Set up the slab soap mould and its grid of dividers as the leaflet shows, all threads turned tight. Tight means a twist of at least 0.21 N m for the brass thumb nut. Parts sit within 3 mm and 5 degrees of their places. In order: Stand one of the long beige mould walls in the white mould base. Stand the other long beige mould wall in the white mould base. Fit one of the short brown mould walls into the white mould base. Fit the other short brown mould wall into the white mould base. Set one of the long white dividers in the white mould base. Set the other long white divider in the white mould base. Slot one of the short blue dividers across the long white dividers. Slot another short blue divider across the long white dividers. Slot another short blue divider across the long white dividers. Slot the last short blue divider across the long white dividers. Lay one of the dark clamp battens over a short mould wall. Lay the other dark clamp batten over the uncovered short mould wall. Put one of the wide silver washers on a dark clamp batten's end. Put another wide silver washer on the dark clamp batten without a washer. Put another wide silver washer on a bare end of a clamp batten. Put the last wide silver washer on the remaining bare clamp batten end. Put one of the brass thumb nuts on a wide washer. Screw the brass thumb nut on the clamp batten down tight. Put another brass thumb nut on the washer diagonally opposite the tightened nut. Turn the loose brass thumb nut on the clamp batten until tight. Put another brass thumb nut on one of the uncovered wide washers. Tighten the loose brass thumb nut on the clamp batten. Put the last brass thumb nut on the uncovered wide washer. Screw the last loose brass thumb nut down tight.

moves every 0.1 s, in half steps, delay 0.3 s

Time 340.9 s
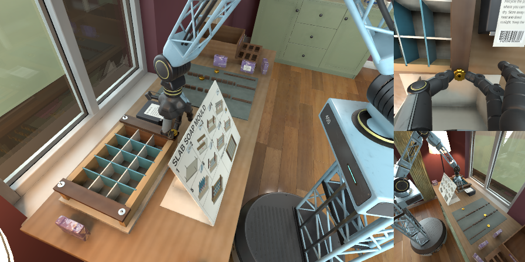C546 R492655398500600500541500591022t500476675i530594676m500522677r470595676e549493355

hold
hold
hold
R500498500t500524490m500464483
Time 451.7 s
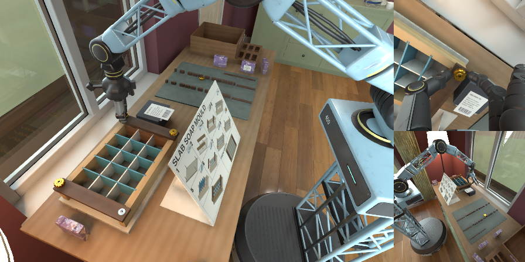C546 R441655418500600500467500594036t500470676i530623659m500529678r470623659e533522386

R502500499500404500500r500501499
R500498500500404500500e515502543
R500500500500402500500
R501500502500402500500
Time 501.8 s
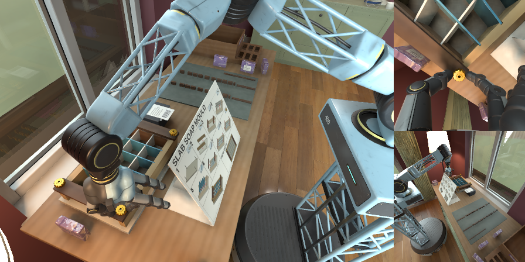C546 R460655319500600500599500517027t500474676i530625657m500524678r470624657e531531393

R498498501500594500500t500513495i500493506m500482493
R499496503498594501500i500492506m500483494r500492506
R500496500498594501500i500492506m500482494r500492506
R501496502500596500500i500492506r500492506
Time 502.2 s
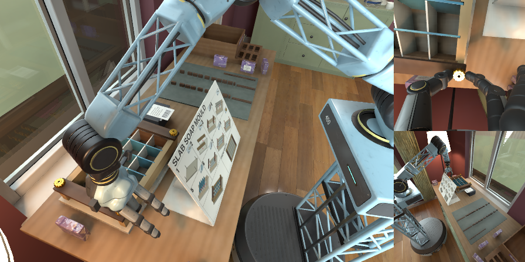C546 R461655319500600500588500452025t500474676i530621660m500522678r470621660e533518378

R501496502500598500500i500492505r500492505
R500496500500598500500i500492505r500492505
R501496502500598500500i500492505r500492505
R501496502500598500500i500492505r500492505
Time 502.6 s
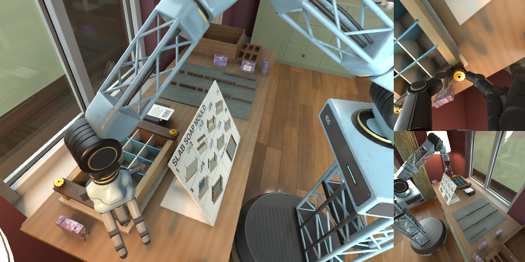C546 R460655319500600500536500407024t500475675i530612667m500522678r470611667e535513370

R502496499500598500500i500492504m500482493r500492504
R502496499500600500500i500493503
R502496499500602500500i500494502r500496502
R502496499500602500500i500496502r500496501
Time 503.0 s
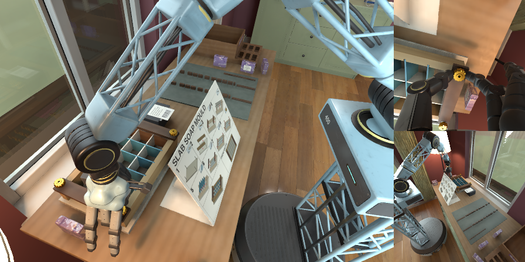C546 R460655319500600500466500406024t500475675i530602673m500522678r470602673e537509361

R502496499500602500500
R500496500500602500500
R500496500500604500500
R502496499500604500500
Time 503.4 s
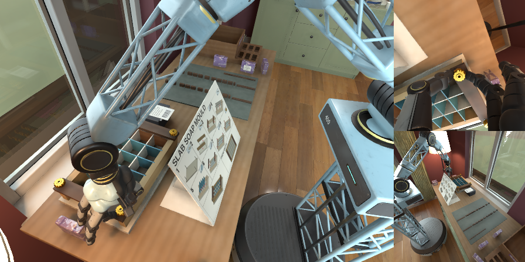C546 R460655319500600500416500446024t500475675i530595676m500522678r470596676e538507353

R502496499500604500500
R502496499500606500500
R500496500500608500500e510498454
R500496500500608500500
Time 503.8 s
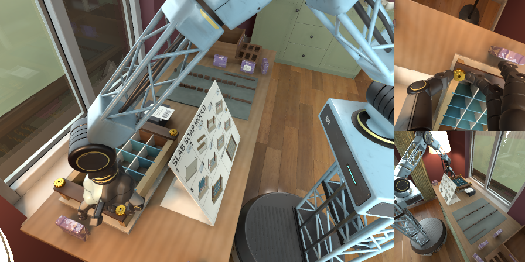C546 R460655319500600500404500528024t500475675i530594676m500522678r470594676e541505340

R500496500500606500500
R500496500500604500500
R500496500500602500500
R500496500500602500500
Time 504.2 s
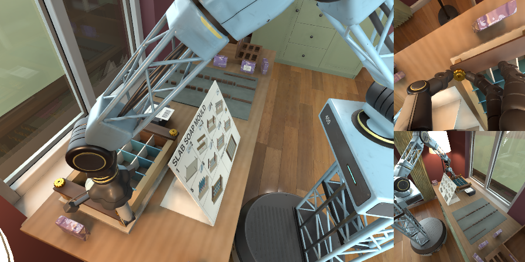C546 R460655319500600500443500582024t500475675i530594676m500522678r470594676e543505332

R500496500500602500500
R500496500500604500500
R500496500500604500500
R500496500500602500500
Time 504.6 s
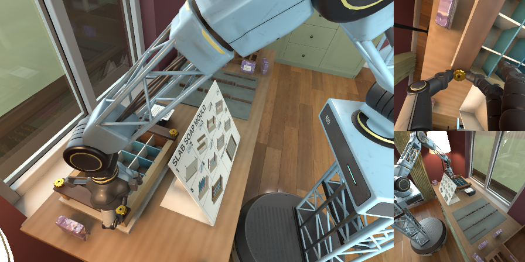C546 R460655319500600500524500597024t500475675i530594676m500522678r470594676e546507319

R500496500501602502500
R500496500500600500500
R500496500500596500500
R501496502500566500500
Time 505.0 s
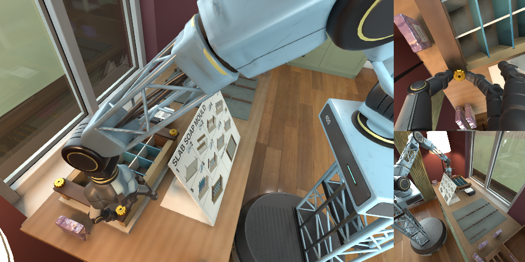C546 R460655319500600500584500554024t500475675i530594676m500522678r470594676e548510309

R501496502500528500500
hold
hold
R501496502501494502500t500510497m500485494
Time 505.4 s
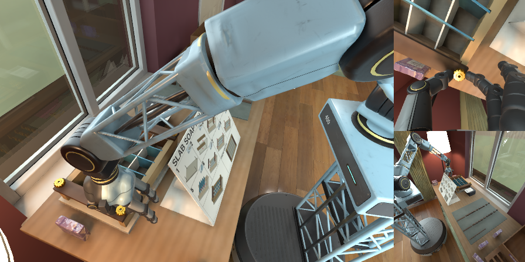C546 R460655319500600500600500500024t500475676i530594676m500522678r470594676e550513303

R501496502501486502500t500504499m500494498
R500496500500454500500t500499500m500501500
R500496500500422500500
R501498502500402500500t500499500
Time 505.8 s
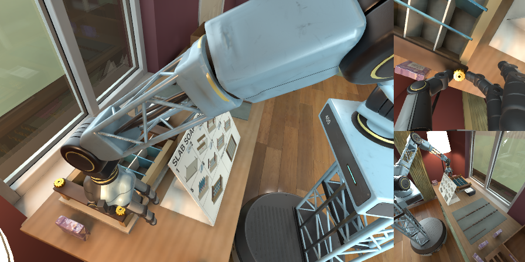C546 R460655319500600500600500502024t500475676i530594676m500522678r470594676e550513303

R501498502500398500500t500499500m500500499
R500500500500398500500t500498500i500504498m500502500r500504498
R500500500500398500500t500496500m500505500
R500498500500396500500
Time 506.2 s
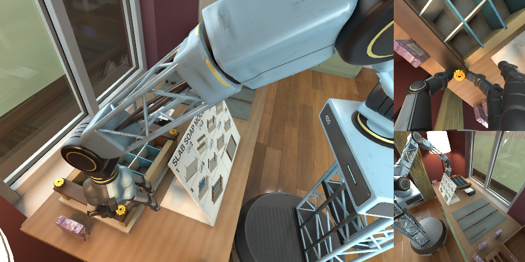C546 R460655319500600500583500556028t500473676i530594676m500524678r470594676e548509312

R500498500500396500500t500498500i500508496r500508497
R501500502500398500500i500515491m500501500r500517491
R500500500500398500500i500516490r500516491e489492556
R500500500500398500500i500515490r500516489
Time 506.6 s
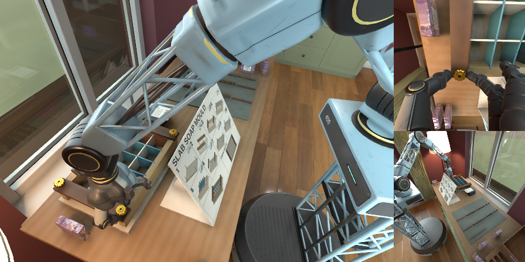C546 R460655319500600500532500595034t500470676i530597675m500528678r470597674e546507319

R500498500500396500500i500511492r500512491
R503500501500394500500i500509493r500508493
R503500501500394500500i500506495r500504496
R501500502500394500500i500504497r500502498
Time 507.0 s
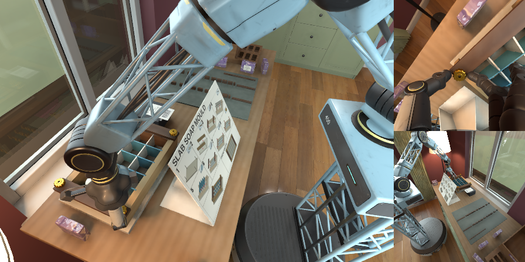C546 R460655319500600500450500586036t500470676i530616664m500529678r470618663e543505332

R498500501502394499500r500503497
R500500500502396499500i500501499r500503497
R500500500499398498500r500505496
R501498502499398498500r500505496
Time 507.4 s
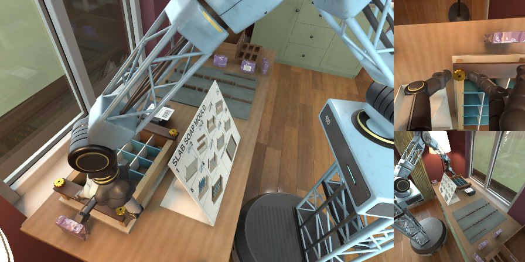C546 R460655319500600500403499526036t500470676i530624657m500529678r470620661e541505342

R499500503500398500500
R500500500500398500500r500503497
R500500500500398500500
R501500502500398500500e488516554
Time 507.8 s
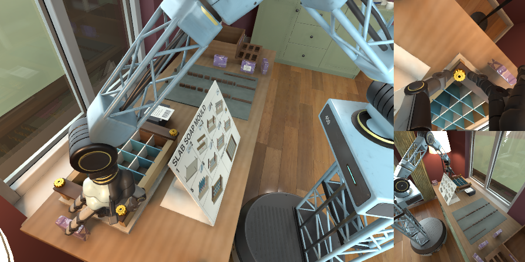C546 R460655319500600500412500453036t500470676i530624657m500529678r470623659e539507353

R500500500502398499500
R500500500500400500500
R500500500500402500500
R501500502500402500500
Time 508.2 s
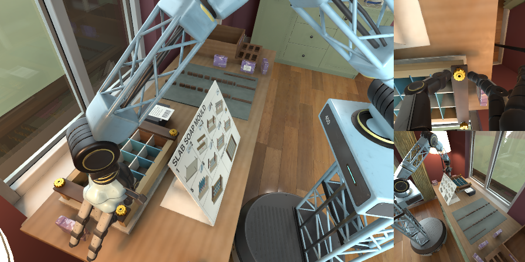C546 R461655319500600500468500405036t500470676i530624657m500529678r470624657e536510363

R500500500500402500500
R500500500502402499500
R500500500502404499500
R500500500500406500500e491530544
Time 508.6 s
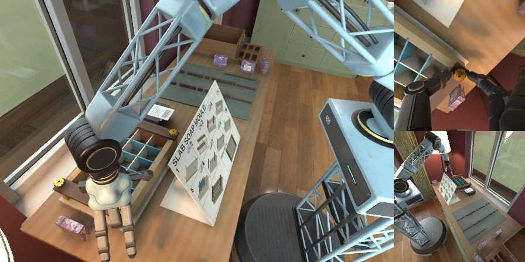C546 R460654319500600500539500408036t500470676i530624657m500529678r470625657e535514372

R500502500500406500500
R500500500500406500500e491536547
R502500499500408500500e491544554
R501502502500410500500e488564568
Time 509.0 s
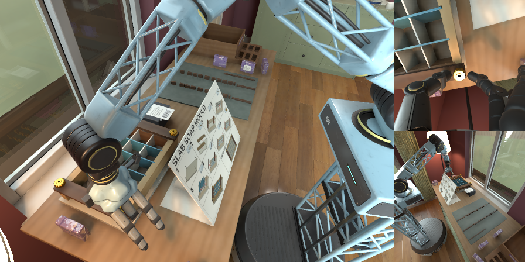C546 R461655319500600501585500448036t500470676i530624657m500529678r470625657e533518378

R499502503500416500500e489562558
R498500501500448500500
R501498497500480500500
hold
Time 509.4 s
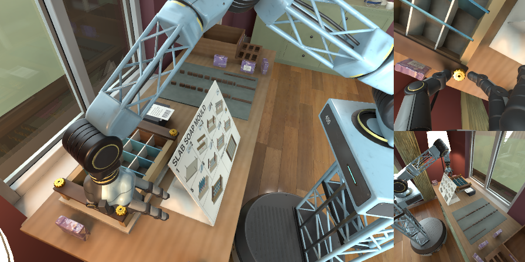C546 R461655319500600500598500521036t500470676i530624657m500529678r470625657e531531393

hold
hold
R500500500
R500500500500502500500t500504500m500496500
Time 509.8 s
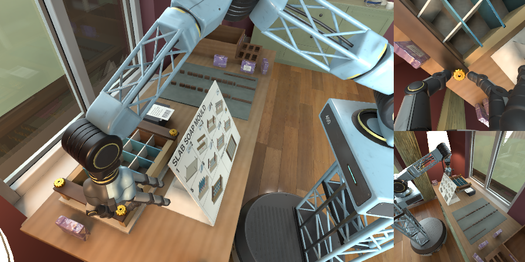C546 R461655319500600500593500536036t500470676i530624657m500529678r470625657e530532394

R500500500500506500500t500505500m500495500
R500500500500528500500t500505500m500495500
R500500500500560500500t500505500m500495500
R500498500500582500500t500501500m500495500e504478481
R501498502500590500500t500505498i500499501m500492497r500499501
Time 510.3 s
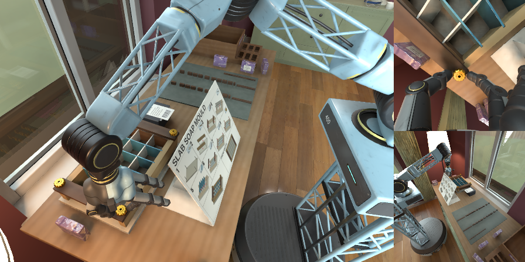C546 R460655319500600500595500532029t500473676i530624657m500525678r470625657e531531393

R501500502500592500500t500516494i500495504m500476490r500494505
R500498500500592500500t500526489i500493506m500463481r500493506
R500498500498586501500t500528487i500492506m500460479r500492506
R501496502498576501500t500528488i500492506m500460479r500492506e505480479
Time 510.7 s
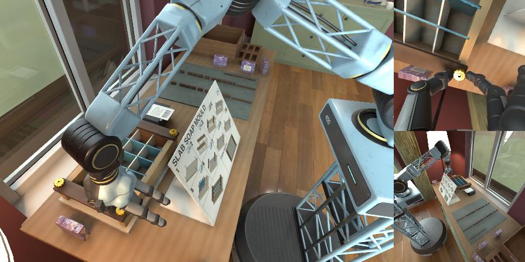C546 R461655319500600500597500474025t500475676i530624657m500523678r470624657e531526388

R501496502500570500500i500492506r500492506
R500496500500566500500i500492505r500492505
R500496500500566500500t500527488i500492505m500459479r500492505
R500496500500566500500i500492505r500492505
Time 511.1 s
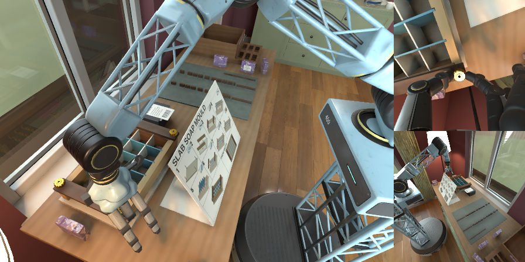C546 R460655319500600500565500424022t500476675i530615665m500522677r470614665e533521383

R500496500500566500500i500492505r500492505
R501496502500566500500i500492504r500492505
R501496502500566500500i500491504r500493503e504484478
R500496500500566500500
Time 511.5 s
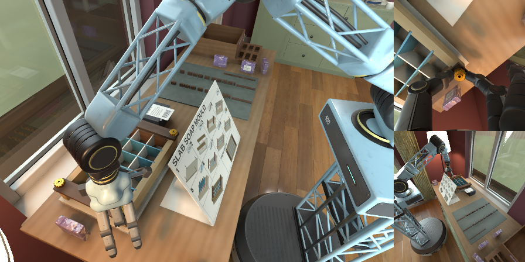C546 R460655319500600500522500402022t500477675i530605671m500522677r470605671e534517377

R500496500500568500500
R500496500500568500500i500498501r500498501
R500496500500566500500
R502496499500566500500
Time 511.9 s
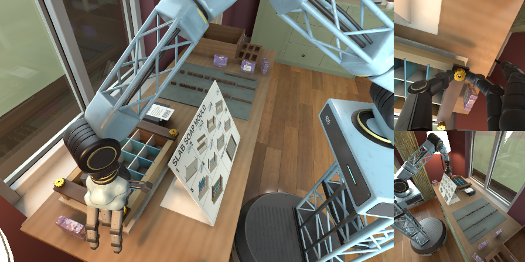C546 R460655319500600500480500402022t500477675i530596675m500522678r470597675e534515373

R500496500500566500500
R500496500500566500500e507486474
R500496500500568500500
R500496500500568500500
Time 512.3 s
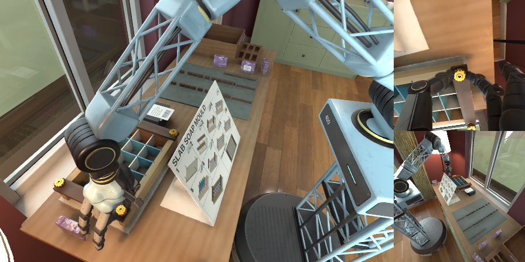C546 R460655319501600500431500427022t500477675i530594676m500522678r470595676e536511365

R500496500500568500500
R500496500500566500500
R500496500500566500500
R500496500500568500500
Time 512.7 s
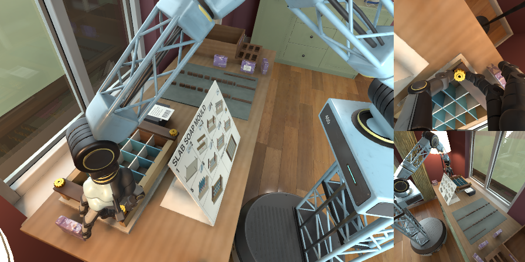C546 R461655319500600500405500468022t500477675i530594676m500522678r470595676e537508359

R500496500500560500500e508492476
R500496500500542500500
R500500500500488500500
hold
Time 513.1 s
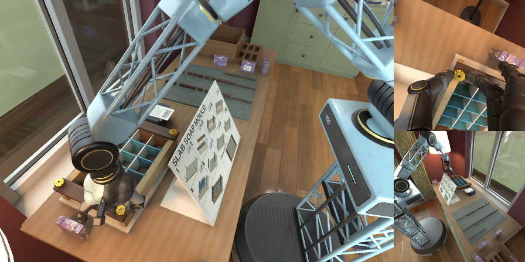C546 R461655319500600499401500515022t500476675i530594676m500522678r470595676e539507353

hold
hold
hold
R500498500500508500500
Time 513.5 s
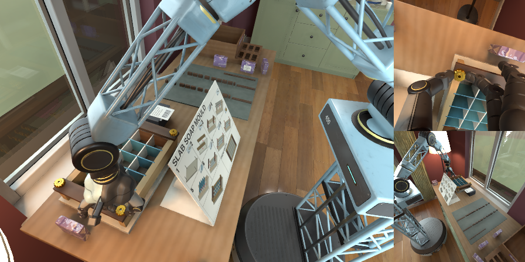C546 R461655319500600499401500513022t500477675i530594676m500522678r470595676e538507354

R500498500500516500500
R500498500500520500500
R500498500500520500500
R500498500500520500500
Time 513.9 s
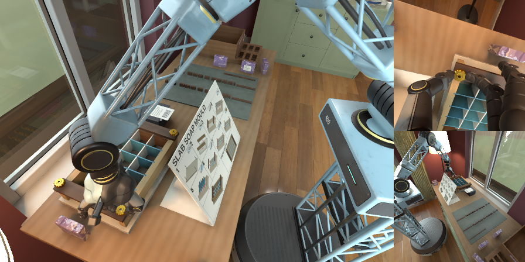C546 R461655319500600500401500517022t500477675i530594676m500522678r470595676e539507353

R500500500500494500500
hold
hold
hold
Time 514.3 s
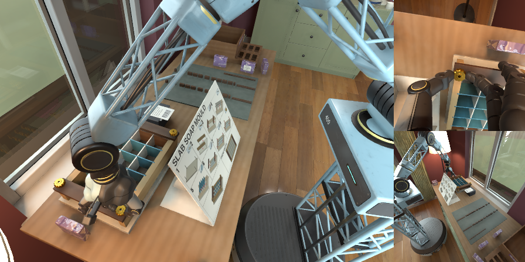C546 R461655319500600500404500528023t500476675i530594676m500522678r470595676e539506352

hold
R500498500t500515494m500476490
Rt500501500m500497500
R500496500t500499500m500500501
R500494500m500501500
R500486500t500500499
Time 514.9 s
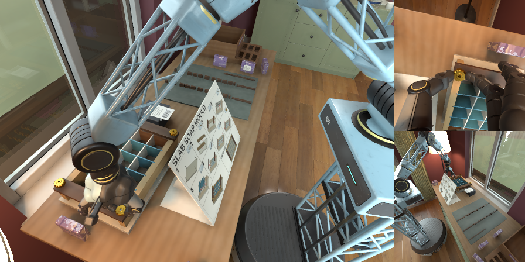C546 R461655319500600500402500522023t500476675i530594676m500523678r470595676e539507352

R501474502t500500499m500500499
R500452507t500496499i500502499m500503499r500502499
R497436514t500494500i500514493m500505499r500515492
R494422531i500517491m500505500r500520489
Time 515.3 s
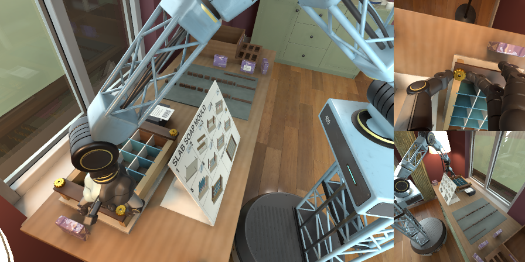C546 R460653319500600500403500523028t500474676i530594676m500525679r470595676e540505352

R490412546t500497501i500520488r500520488
R488404557i500517488r500515489
R488402557i500512491r500510492
R486406555i500508494
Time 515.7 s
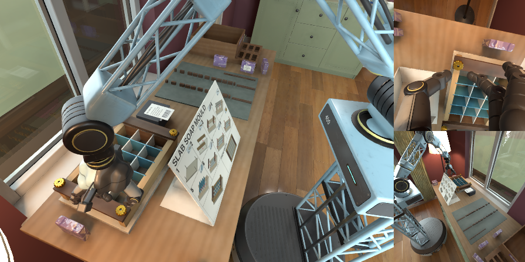C546 R460639323500600500403500523036t500469675i530608669m500529678r470611668e546497356

R489414551r500505496
R490434546e520482525
R492456534502500499500e511492519
R495484521r500502498
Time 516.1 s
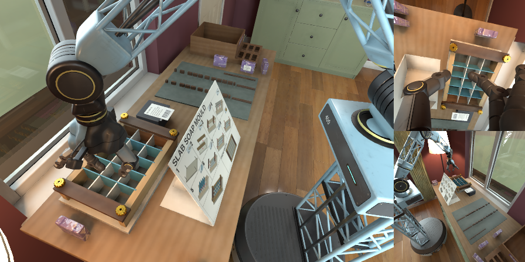C546 R457619335500600499403500523038t500468676i530624658m500529678r470622659e553489363

R497500507
hold
Rr500503497
hold
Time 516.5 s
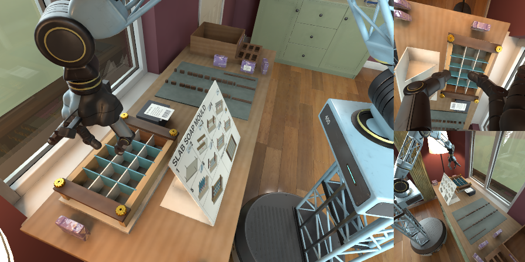C546 R455612341500600500403500522038t500468676i530624657m500530678r470623659e555488365

hold
hold
hold
hold
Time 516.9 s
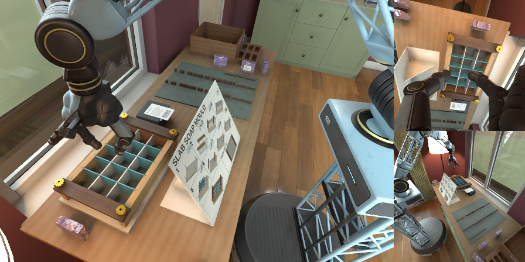C546 R455612341500600500403500523038t500468676i530624657m500530678r470622659e554488365

hold
hold
hold
hold
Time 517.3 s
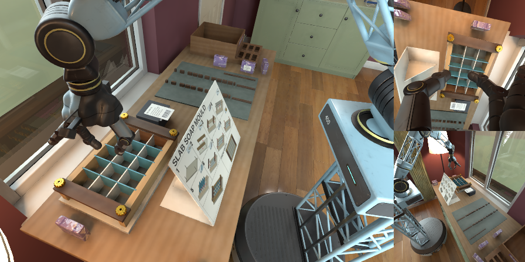C546 R455612341500600500403500523038t500468676i530624657m500530678r470622659e554488365

hold
